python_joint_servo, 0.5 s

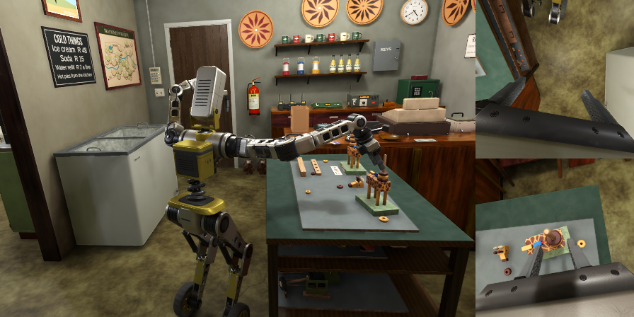R joints 71 120 -58 70 -92 78 10, 151 -792 222, 26 -43 -87, -85 -53 0, 48. L joints 148 23 -129 67 140 -104 32, 448 191 368, 0 0 -100, 0 100 0, 110. Torso joints 347. Base. Camera -1117 -907 635, 81 50 -30, 52 -86 -5
right.servo_j([1.240, 2.098, -1.014, 1.213, -1.602, 1.362, 0.182])
right.gripper.move(0.048)
left.servo_j([2.591, 0.406, -2.244, 1.176, 2.449, -1.816, 0.555])
left.gripper.move(0.110)
torso.move(0.347)
base.move(0.000, 0.000, 0.000)

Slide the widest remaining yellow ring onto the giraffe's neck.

right.servo_j([1.529, 2.248, -1.345, 1.301, -1.516, 1.244, -0.165])
left.servo_j([2.589, 0.417, -2.248, 1.208, 2.446, -1.793, 0.565])
torso.move(0.354)
